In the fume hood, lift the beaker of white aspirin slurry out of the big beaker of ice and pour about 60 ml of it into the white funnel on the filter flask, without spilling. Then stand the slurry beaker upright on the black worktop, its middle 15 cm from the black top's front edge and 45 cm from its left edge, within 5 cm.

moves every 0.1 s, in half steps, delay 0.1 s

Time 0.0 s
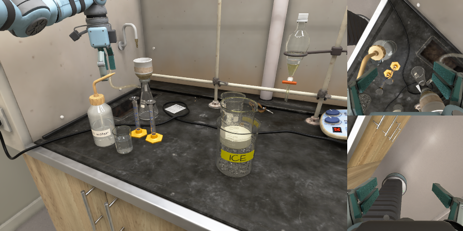C527 R565551210500600500517500402120e509512200 L439552422500600500483500598120e422501365

hold
L503496503503502500500
L507488507507506502500
L515478516514512503500
L527468524521520505500
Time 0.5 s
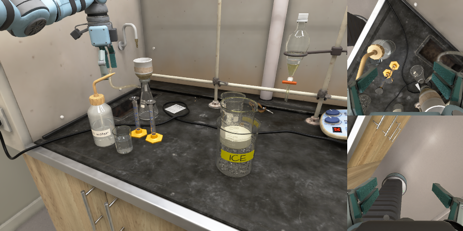C527 R565551210500600500517500402120e509512200 L441549424499600505487495599120e421501365

L543458527528530509500
L558454525534536512500
L570456515537542515500
L575466502537546517500
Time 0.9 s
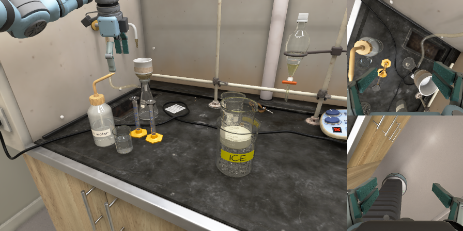C527 R565551210500600500517500402120e509512200 L452540428495596529513472595120e421502365

L578478488534548520500
L578488477532548522500
L575498466531548520500
L571508459528548520500
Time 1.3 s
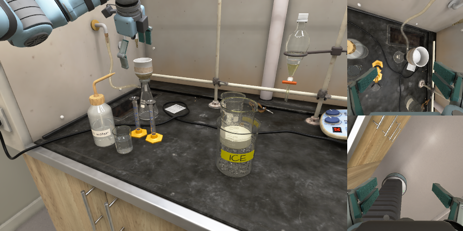C527 R565551210500600500517500402120e509512200 L468537424495584554549455575120e421507364

L567516451528548520500
L563518444528550520500
L559522437528550520500
L556522434528550517500
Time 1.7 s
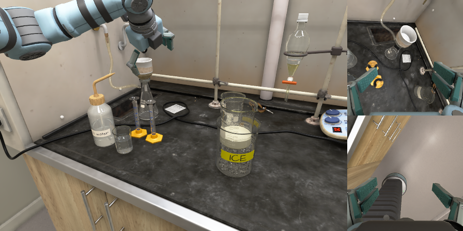C527 R565551210500600500517500402120e509512200 L481540412505570571577452543120e420515362

L553524431528552515500
L551522429527554513500
L546520427528554512500
L545516426527554510500
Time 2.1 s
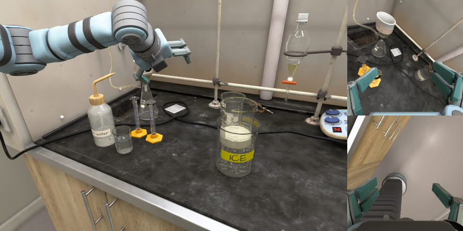C527 R565551210500600500517500402120e509512200 L491545397527555579589455501120e416522359

L545512426527554510500
L544508424528554509500
L544508424530554507500
L541508427530554507500
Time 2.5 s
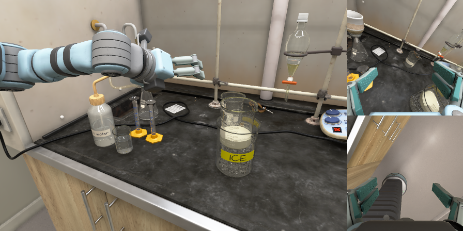C527 R565551210500600500517500402120e509512200 L498546384550543575586464464120e412528357

L542510428530554507500
L542512431530552507500
L541516436532550508500
L538522438532548508500
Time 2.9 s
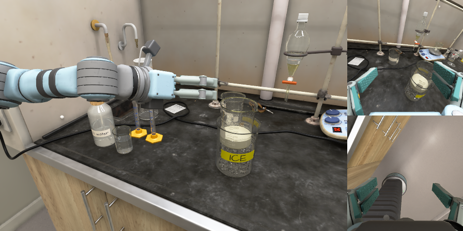C527 R565551210500600500517500402120e509512200 L508549367576530558564484425120e406537350

L533524448528542506500
L529524458521534505500
L517518472513522502500
L510512485507514502500
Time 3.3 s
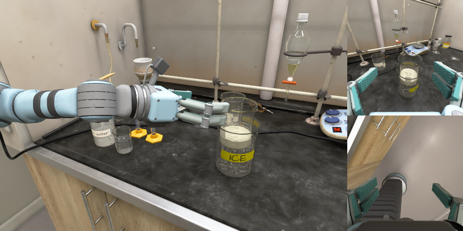C527 R565551210500600500517500402120e509512200 L513553359586525544546498411120e404542345

hold
L501502499
hold
hold
L500500500
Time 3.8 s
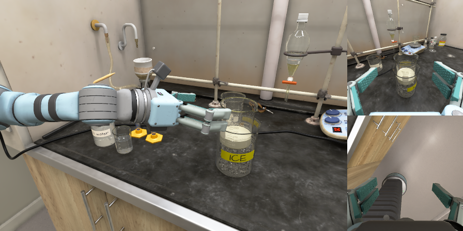C527 R565551210500600500517500402120e509512200 L514554358588524541542500409120e404543344

L504502501
L513504504
L524508510
L535512516
L545518520
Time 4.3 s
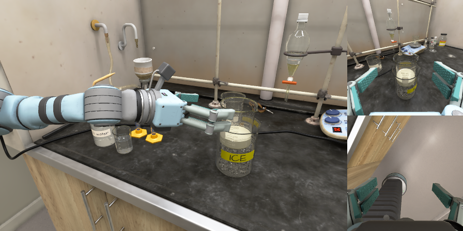C527 R565551210500600500517500402120e509512200 L517555359588524541542500409120e408547341

L552520522
L548520520
L539516518
L531512515
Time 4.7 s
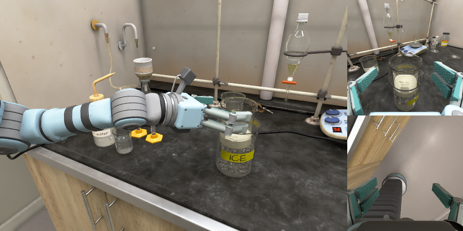C527 R565551210500600500517500402120e509513200 L528560363588524541543500409120e418553335

L522510512
L514506509
L507502504
L503500500
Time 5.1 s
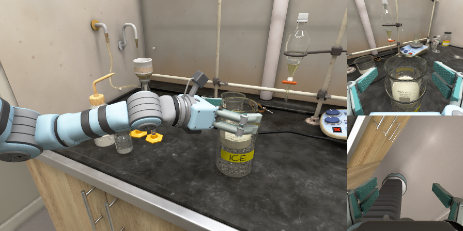C527 R565551210500600500518500402120e509512200 L532561366588524541542500409120e423554334

hold
L500500500
hold
L500500500500500500460
L499498499500500500460
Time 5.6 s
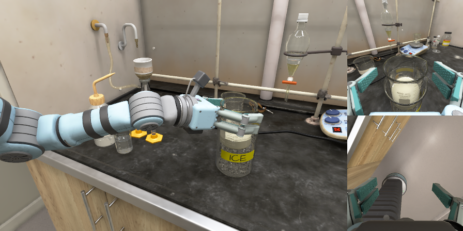C527 R565551210500600500517500402120e509512200 L533561366588524541542500409120e423554334

L499498499500500500460
L499492499500500500460
L499482499500500500474
L499466499
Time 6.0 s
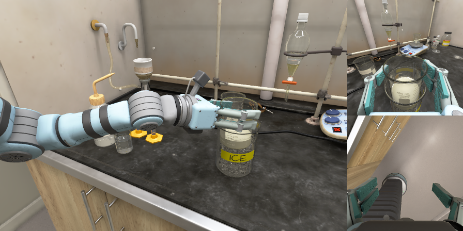C527 R565551210500600500517500402120e509512200 L532560366588525541543500409079e423553335

L500452500
L500434500
L497422503
L488420520499498499500
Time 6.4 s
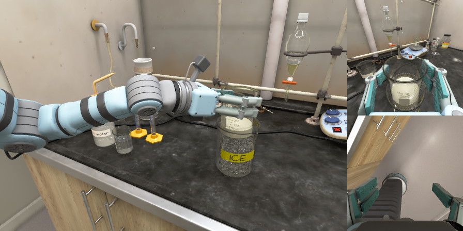C527 R565551210500600500517500402120e509512200 L532550366588525541542500409079e423548341

L477422542497494500500
L465438565496486501500
L458452580493478501500
L455468586490472501500
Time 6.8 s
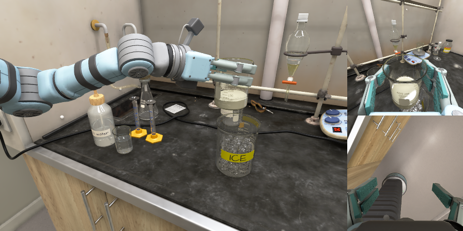C527 R565551210500600500517500402120e509512200 L527536375585527545548497412079e419532354

L452474588489466503500
L454482581489464503500
R500500497 L456484579489462503500
L459488573487462501500
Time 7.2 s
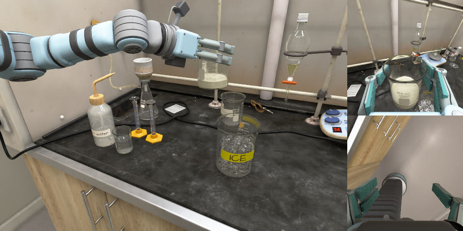C527 R565551210500600500517500402120e509512200 L518531393572534560566491426079e418521360

L461490569489464500500
L462494565489464500500
L464494563489462497500
L468494562489462497500
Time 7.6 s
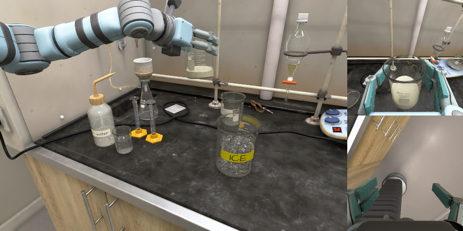C527 R565551210500600500517500402120e509512200 L511530408555540573583486446079e422521360

L469496558489462497500
L470498555490462496500
L471498553492464494500
L471498553490462496500
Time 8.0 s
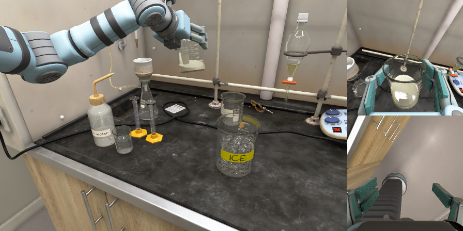C527 R565551210500600500517500402120e509513200 L505529420535546582594480471079e432524357

L472498549490464496500
L474498548492464494500
L475498549493462493500
L477498548493464493500
